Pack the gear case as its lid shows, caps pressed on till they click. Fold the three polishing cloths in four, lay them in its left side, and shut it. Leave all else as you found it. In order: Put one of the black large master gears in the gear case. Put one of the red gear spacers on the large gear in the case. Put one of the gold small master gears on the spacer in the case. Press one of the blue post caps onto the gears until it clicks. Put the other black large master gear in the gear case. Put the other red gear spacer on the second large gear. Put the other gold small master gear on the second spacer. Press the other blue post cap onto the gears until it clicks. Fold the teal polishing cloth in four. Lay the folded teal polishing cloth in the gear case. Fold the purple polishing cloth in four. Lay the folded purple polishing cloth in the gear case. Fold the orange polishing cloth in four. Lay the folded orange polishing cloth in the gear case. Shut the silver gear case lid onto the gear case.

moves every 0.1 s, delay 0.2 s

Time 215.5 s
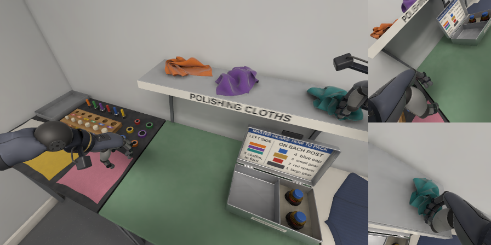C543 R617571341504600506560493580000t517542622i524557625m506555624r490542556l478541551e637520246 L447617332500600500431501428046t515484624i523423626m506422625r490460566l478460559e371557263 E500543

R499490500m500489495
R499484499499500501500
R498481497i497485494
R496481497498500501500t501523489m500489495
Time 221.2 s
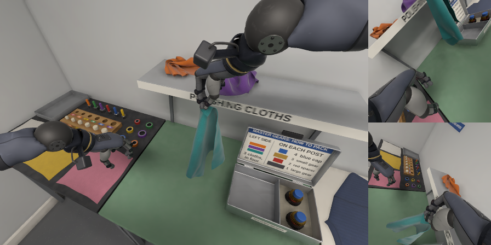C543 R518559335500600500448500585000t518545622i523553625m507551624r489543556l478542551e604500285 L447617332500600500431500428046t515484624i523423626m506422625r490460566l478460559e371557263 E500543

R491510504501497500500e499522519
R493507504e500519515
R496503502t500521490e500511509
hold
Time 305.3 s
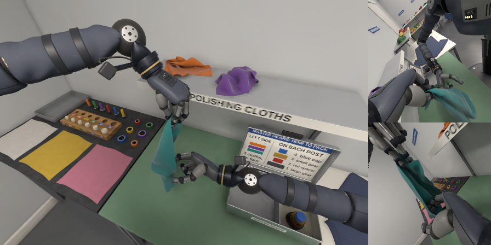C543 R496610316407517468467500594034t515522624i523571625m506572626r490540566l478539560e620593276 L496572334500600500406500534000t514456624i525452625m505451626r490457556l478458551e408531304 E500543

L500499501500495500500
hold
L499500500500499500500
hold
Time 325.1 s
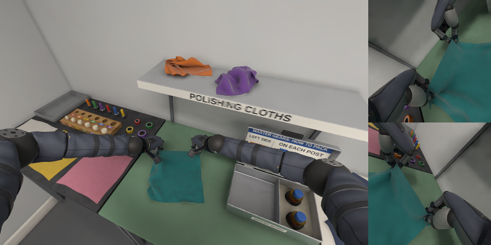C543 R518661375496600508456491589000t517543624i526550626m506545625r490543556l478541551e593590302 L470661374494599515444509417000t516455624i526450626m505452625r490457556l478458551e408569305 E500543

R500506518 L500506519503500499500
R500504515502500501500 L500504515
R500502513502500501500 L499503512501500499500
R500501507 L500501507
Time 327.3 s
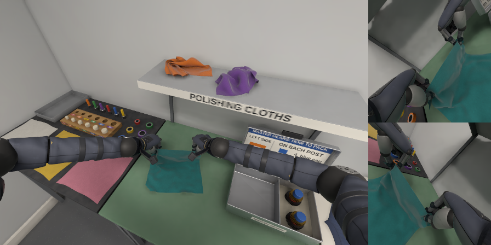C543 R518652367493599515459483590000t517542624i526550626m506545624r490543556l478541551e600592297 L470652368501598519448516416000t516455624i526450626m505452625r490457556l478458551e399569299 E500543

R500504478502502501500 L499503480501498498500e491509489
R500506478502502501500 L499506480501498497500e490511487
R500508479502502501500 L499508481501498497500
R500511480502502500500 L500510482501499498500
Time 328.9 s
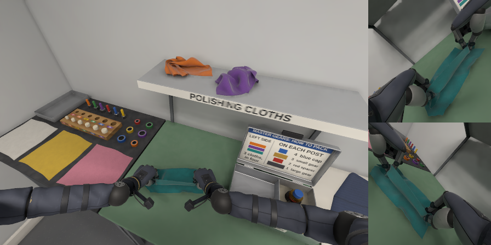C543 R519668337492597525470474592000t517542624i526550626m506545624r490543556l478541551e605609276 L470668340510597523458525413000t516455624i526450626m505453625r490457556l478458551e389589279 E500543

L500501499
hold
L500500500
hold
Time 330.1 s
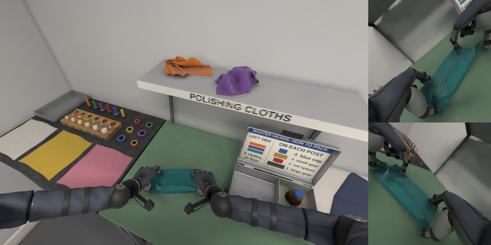C543 R519671335492597525471474592056t515511625i525583626m506581626r490540564l478540557e604610275 L470671339511597524459526412058t515489625i526417627m506416626r490460564l478460556e390591278 E500543

R500498496t500501500 L500498496e500497502
R500498496 L500499496
R499498496l501500501 L500499497
R499498496 L500498496l501500501
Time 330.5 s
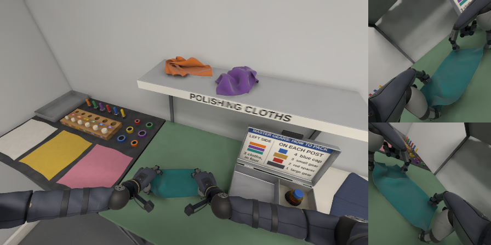C543 R519670334492597525471474592070t515504624i524590626m506589625r490540566l478539559e605610275 L470670338511596524460526412070t515496624i524411625m506411625r490460566l478461559e389590278 E500543

R500498496 L500498495
R501498495e502498501 L500498495
R500498495 L500497495
R500496496 L500496495
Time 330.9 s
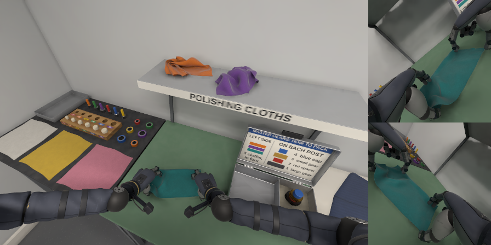C543 R519669332492597525471474592070t515505624i524590626m506589625r490540566l479539560e605610274 L470669336511597524460526412070t515496625i524410625m506411625r490460566l479461560e389590277 E500543

R500495495 L500495495
R500493495 L500493495
R500491496 L499491496
R500488498499497500500 L498487496499500501500
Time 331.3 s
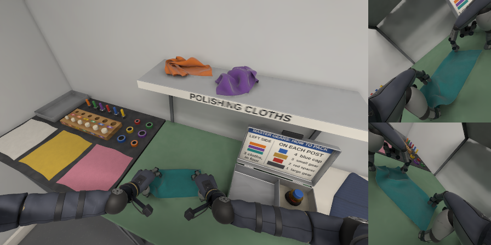C543 R519667330492597525471474592070t515505624i524590626m506589625r490540566l479539560e606609274 L470667334511597524460526412070t515496625i524410625m506411625r490460566l479461560e388589276 E500543

R499484500499493499500 L495484496498500501500
R499481501498490499500 L492480495497500501500
R499479501497488499500 L490478494497500501500
R497480501497486499500e511476515 L488476493497500501500
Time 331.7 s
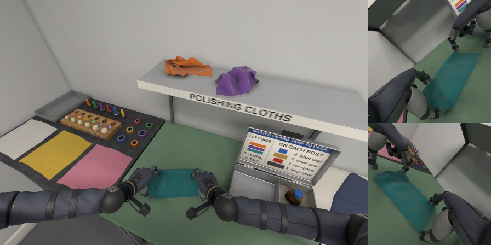C543 R519662329492597523466475591070t515505624i524590626m506589625r490540566l479539560e609607275 L469662332510597523459525412070t515496625i524410625m506411625r490460566l479461560e385586276 E500543

R497485502498485499500e509476516 L486477492497500502500
R496490503498484498500 L484477493497500502500
R495493503498483498500 L483478493497500501500
R493494504498482498500 L481479493497500501500e487475487
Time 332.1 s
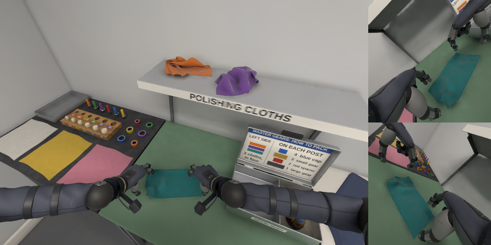C543 R517654330489598517446480581070t515505624i524590626m506589625r490540566l479539560e613597281 L463651328508598518459519411070t515496625i524410625m506411625r490460566l479461560e380577273 E500543

R492495505499483498500 L481481493496501502500e487476486
R491495506499483498500 L481482494e489481483
R491496506498483498500 L481485494497500501500
R489496507498483498500 L482487495497500501500
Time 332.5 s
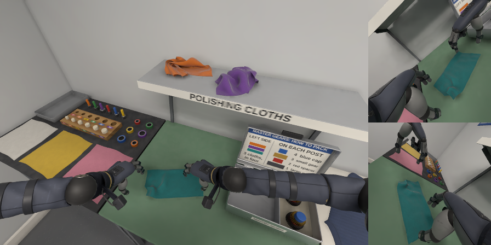C543 R514652331489599512425483565070t515505624i524590626m506589625r490540566l479539560e613588288 L454642325506599513458514410070t515496625i524410625m506411625r490460566l479461560e374567267 E500543

R488497507498483498500 L484489496498500501500
R487497507498483499500 L486491497498500501500
R487497508499484499500 L488493497
R488498508499486498500 L490495498
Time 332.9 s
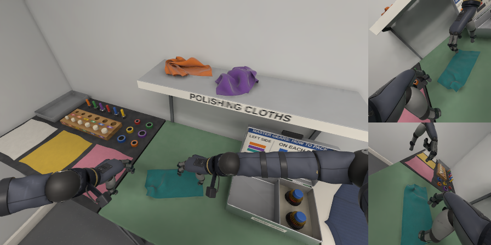C543 R509650334489599507411487543070t515505624i524590626m506589625r490540566l479539560e608577299 L447636323505599510458511410070t515496625i524410625m506411625r490460566l479461560e370561259 E500543

R490498508499487498500e468464524 L493496498499500500500
R490498509499489498500e474479516 L496498499
R490499508499490498500e486504506
R490500506499490499500e493516501
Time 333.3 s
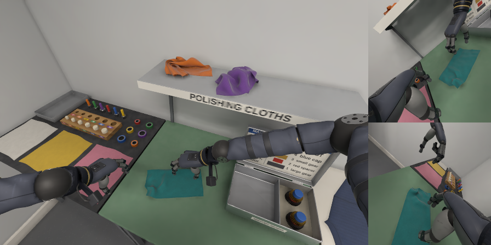C543 R504650338491599504403490523070t515505624i524590626m506589625r490540566l479539560e597561310 L443634322504600508458509410070t515496625i524410625m506411625r490460566l479461560e369558254 E500543

R491499505499490500500
R492499505499491499500
R493500504500493499500
R494500503500495500500
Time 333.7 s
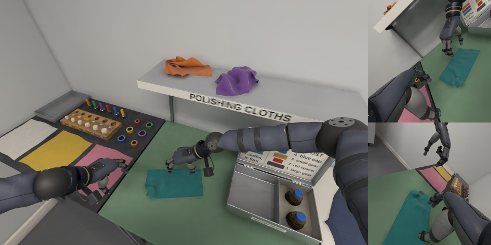C543 R500649340492600501401492509070t515505624i524590626m506589625r490540566l479539560e592565312 L443634322504600508458509410070t515496625i524410625m506411625r490460566l479461560e368558254 E500543

R495500502500496500500
hold
hold
hold
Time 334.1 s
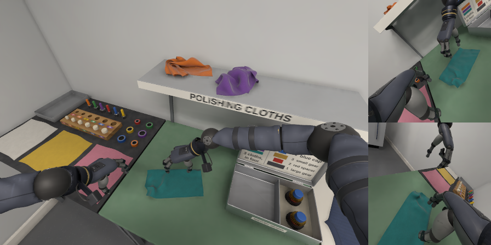C543 R498649342493600500400493502070t515505624i524590626m506589625r490540566l479539560e589569312 L443634322504600508458509410070t515496625i524410625m506411625r490460566l479461560e368558254 E500543

R497505500
R493512500500499499500
R491517500
R491520500500499499500
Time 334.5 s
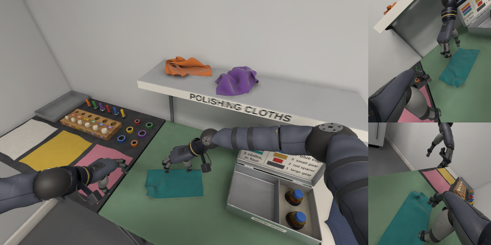C543 R497650342493600501400493501070t515505624i524590626m506589625r490540566l479539560e588569312 L443634322504600508458509410070t515496625i524410625m506411625r490460566l479461560e368558254 E500543

R492521500500498499500
R494522500500498499500e486514500
R495521500500499499500
R497519500
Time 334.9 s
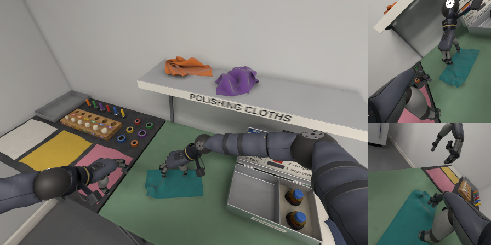C543 R493660342495600500400495499070t515505624i524590626m506589625r490540566l479539560e583576312 L443634322504600508458509410070t515496625i524410625m506411625r490460566l479461560e368558254 E500543

R499516500
R499514500
R499511500
R500509500
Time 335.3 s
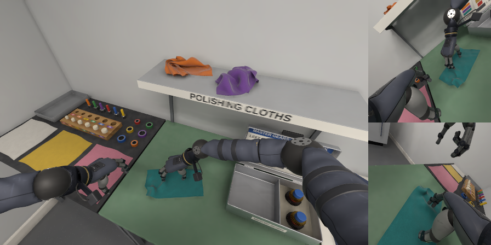C543 R492667342496600499400496498070t515505624i524590626m506589625r490540566l479539560e578581311 L443634322504600508458509410070t515496625i524410625m506411625r490460566l479461560e368558254 E500543

R500505500
hold
hold
hold
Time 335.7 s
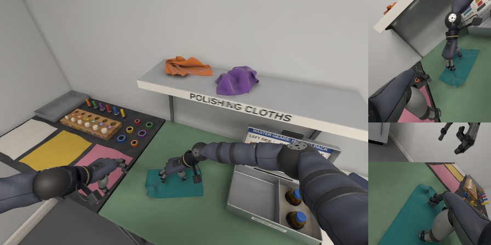C543 R492671342495600500400495498070t515505624i524590626m506589625r490540566l479539560e577585310 L443634322504600508458509410070t515496625i524410625m506411625r490460566l479461560e368558254 E500543

R501502500
R501504500
R500504500
R499504500
R500504500
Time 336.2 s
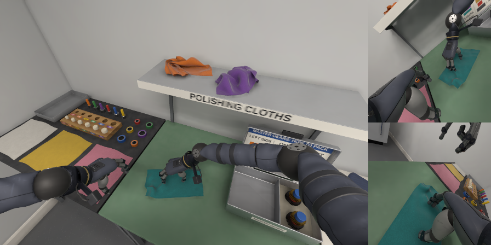C543 R492672342495600500400495498070t515505624i524590626m506589625r490540566l479539560e577585310 L443634322504600508458509410070t515496625i524410625m506411625r490460566l479461560e368558254 E500543

R500504500
hold
hold
hold
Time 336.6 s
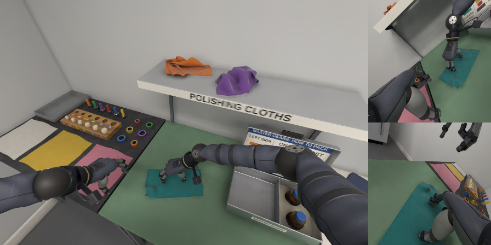C543 R491673342496600500400496498070t515504624i524590626m506589625r490540566l479539560e576586310 L443634322504600508458509410070t515496625i524410625m506411625r490460566l479461560e368558254 E500543

Rt500505500i500496500m500495500
hold
Rt500506500i500496500m500495500
Rt500506500i500495500m500495500
R500502499500500502500t500506500m500495500
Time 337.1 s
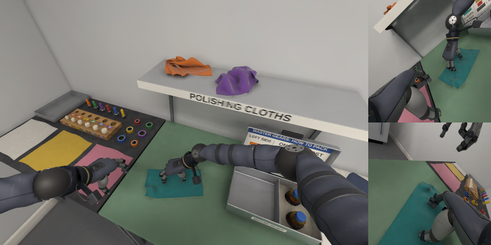C543 R491673342496600500400496498065t515506624i524586626m506585625r490540566l479539560e576586310 L443634322504600508458509410070t515496625i524410625m506411625r490460566l479461560e368558254 E500543

Rt500506500i500495500m500495500
Rt500506500i500495500m500495500
Ri500495500m500495500
Rt500506500i500495500m500495500
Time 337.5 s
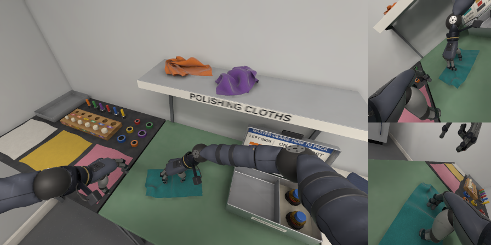C543 R491673342495600500400495498056t515509624i524581626m506579625r490540566l479539560e576587310 L443634322504600508458509410070t515496625i524410625m506411625r490460566l479461560e368558254 E500543

Ri500495500m500495500
R501503499500500501500t500505500i500494500m500495500
Rt500505500i500494500m500495500
Ri500494500m500495500
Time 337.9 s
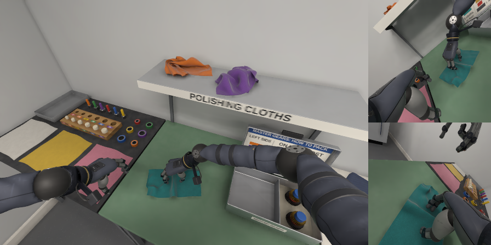C543 R491673342495600500400495498045t515513624i524574626m506573625r490540566l479539560e576587310 L443634322504600508458509410070t515496625i524410625m506411625r490460566l479461560e368558254 E500543

R500503499500499502500t500505500i500494500m500495500
Rt501505500i500494500m500495500
Ri500494500m500495500
Rt501505501i500494500m500495500
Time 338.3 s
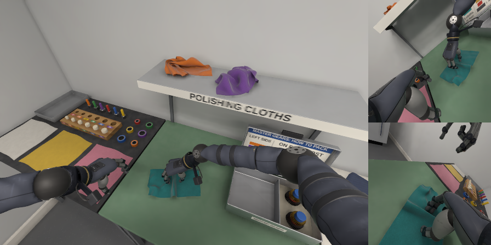C543 R491673342494600500400494498037t514516624i524568626m506568625r490540566l479539560e577587309 L443634322504600508458509410070t515496625i524410625m506411625r490460566l479461560e368558254 E500543

R500503499499500501500t500505501i500494500m500495500
Rt500506500i500494500m500495500
Rt500507500i500494500m500495500
R501504500500500501500t501508500i500494500m500495500
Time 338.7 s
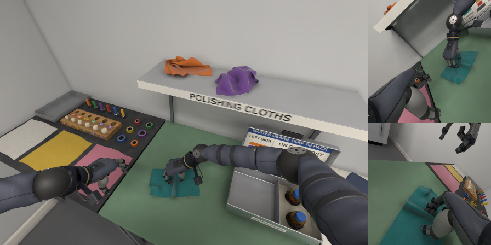C543 R491673342493600500400493498025t514520625i524559626m506561626r490540566l479539560e577588309 L443634322504600508458509410070t515496625i524410625m506411625r490460566l479461560e368558254 E500543

Ri500493500m500494500
R501503499500500501500t500507500i500493499m500494500
Rt500507500i499494499m500494500
Rt500507500i499496499m500494500
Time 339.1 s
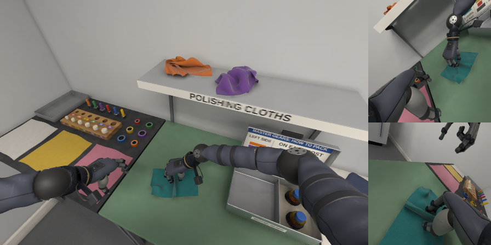C543 R492673342492600500400492498011t515527625i524552626m506554626r490540566l479539560e577588309 L443634322504600508458509410070t515496625i524410625m506411625r490460566l479461560e368558254 E500543

Rt501507499m500495499
Rt501508499m500496499
Rt501510498i499497499m500495498r500500499
Rt502521494i497492497m499491495r500500497l500500498
Rt504531488i495486494m498485492
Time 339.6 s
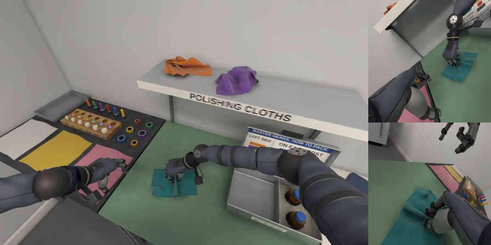C543 R492673342492600500400492498003t514531625i524548625m506549626r490540566l479539560e578588309 L443634322504600508458509410070t515496625i524410625m506411625r490460566l479461560e368558254 E500543

Rt504532486i495485493m497485491r500500497l501500497
Rm497484491r500500497
Rt504532486r500500497l501500498
Rr500500497l500500498
R501502499r500500497l500500498
R501497499l500500498
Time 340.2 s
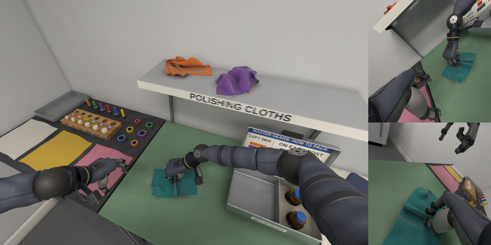C543 R491673342492600500400492498000t515534625i524548625m507549626r490540561l479540556e578588309 L443634322504600508458509410070t515496625i524410625m506411625r490460566l479461560e368558254 E500543

R501491499r500501497l500501498
R501483500500500499500l500501498e504482507
R500478500500500498500l500501498
R499476500500501498500r499501499
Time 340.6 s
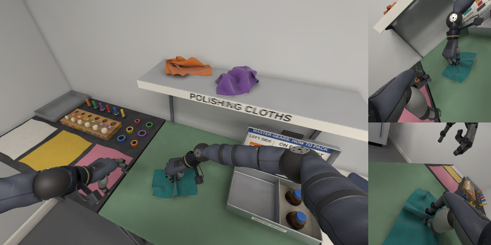C543 R492671342492600500400492498000t515534625i524548625m507549627r490540559l479540553e579587309 L443634322504600508458509410070t515496625i524410625m506411625r490460566l479461560e368558254 E500543

R500475499499501498500l500501499
R501473500499502497500r500501499
R502472501500503497500r500502499
R503473500500503498500e505470506
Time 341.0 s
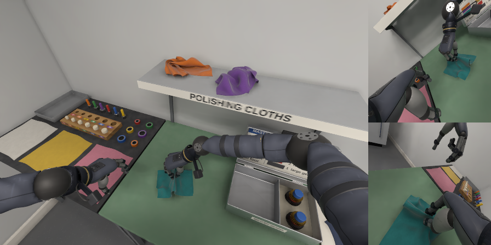C543 R492659342495600500400495499000t515534625i524548625m507549627r490541557l478541551e580577312 L443634322504600508458509410070t515496625i524410625m506411625r490460566l479461560e368558254 E500543

R504475499500503498500
R505481500500503498500
R506487500499504498500
R508491500499505499500
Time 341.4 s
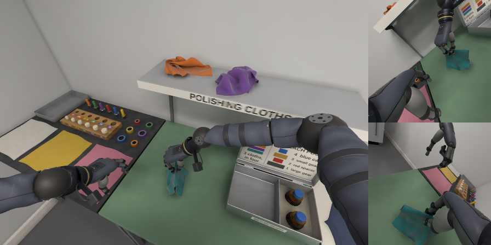C543 R493648342499600501400499504000t515534625i524548625m507549626r490543556l478542551e582565315 L443634322504600508458509410070t515496625i524410625m506411625r490460566l479461560e368558254 E500543

R510493500500506500500
R513494500500506500500
R516494500500505500500
R518495500500505500500
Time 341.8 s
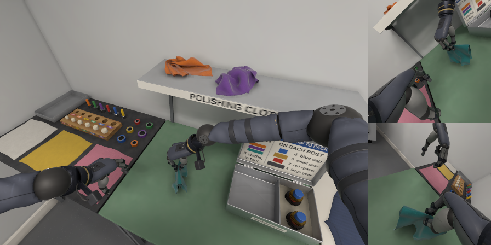C543 R497644342500600500401500512000t515534625i524548625m507549626r490543556l478542551e585558315 L443634322504600508458509410070t515496625i524410625m506411625r490460566l479461560e368558254 E500543

R521496500500506500500e515485495
R523496499500506500500e517486493
R525496500499506500500e520490492
R528497500499506499500
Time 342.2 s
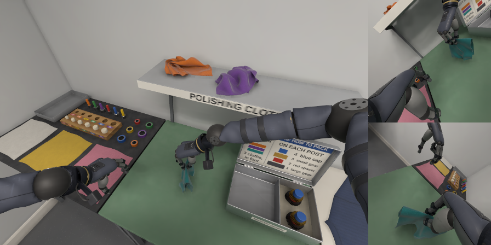C543 R506642342500600500402500520000t514534625i524548625m507549626r490543556l478542551e591553313 L443634322504600508458509410070t515496625i524410625m506411625r490460566l479461560e368558254 E500543

R530497500500506499500
R530497500500505500500
R530498500500505500500e528506483
R529500499500505500500
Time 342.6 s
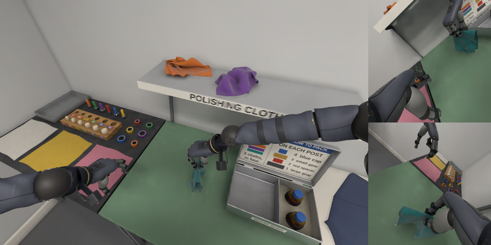C543 R516641342500600500404500528000t514534625i524548625m507549626r490543556l478542551e600549309 L443635322504600508458509410070t515496625i524410625m506411625r490460566l479461560e368558254 E500543

R526500499500504500500
R520499500500503500500
R515499500500503500500
R508500500
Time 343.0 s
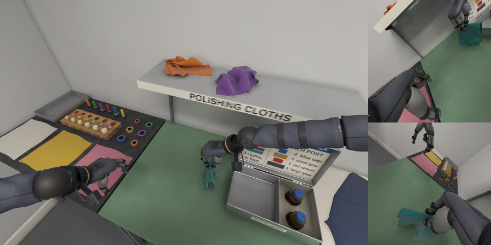C543 R529640342500600500406500535000t514534625i524548625m507549626r490543556l478542551e611551302 L443634322504600508458509410070t515496625i524410625m506411625r490460566l479461560e368558254 E500543

hold
hold
hold
hold
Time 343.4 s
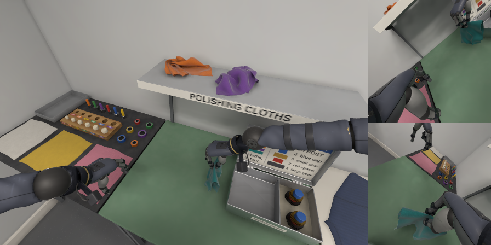C543 R533640342500600500407500537000t514534625i524548625m507549626r490543556l478542551e614551300 L443634322504600508458509410070t515496625i524410625m506411625r490460566l479461560e368558254 E500543

hold
hold
hold
hold
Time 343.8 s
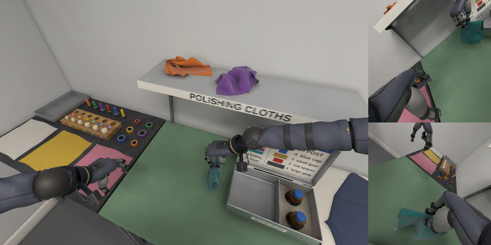C543 R533640342500600500407500537000t514534625i524548625m507549626r490543556l478542551e614551300 L443634322504600508458509410070t515496625i524410625m506411625r490460566l479461560e368558254 E500543

hold
hold
hold
hold
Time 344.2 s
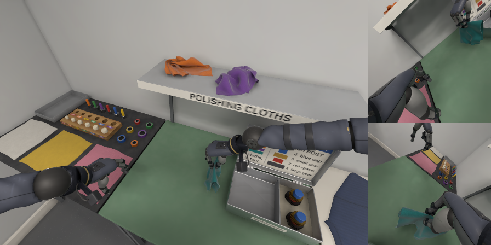C543 R533640342500600500407500537000t514534625i524548625m507549626r490543556l478542551e614551300 L443634322504600508458509410070t515496625i524410625m506411625r490460566l479461560e368558254 E500543

hold
hold
R507502498
R514505496
R517506495
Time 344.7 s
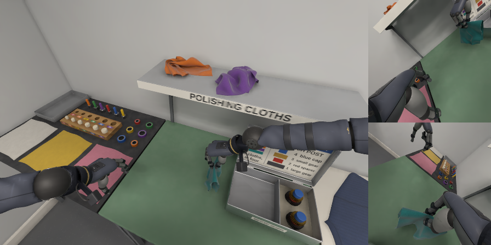C543 R533640342500600500407500537000t514534625i524548625m507549626r490543556l478542551e614551300 L443634322504600508458509410070t515496625i524410625m506411625r490460566l479461560e368558254 E500543

R518506495
R518506494
R518505494e511500489
R518505493
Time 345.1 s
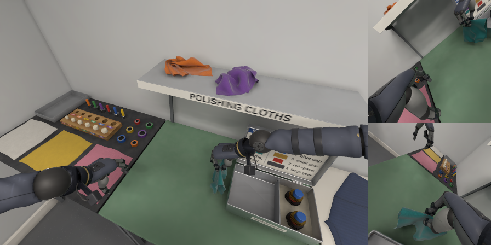C543 R540643340500600500407500537000t514534625i524548625m507549626r490543556l478542551e619553295 L443634322504600508458509410070t515496625i524410625m506411625r490460566l479461560e368558254 E500543

R518504493
R519504492
R519503492500500501500
R519503492
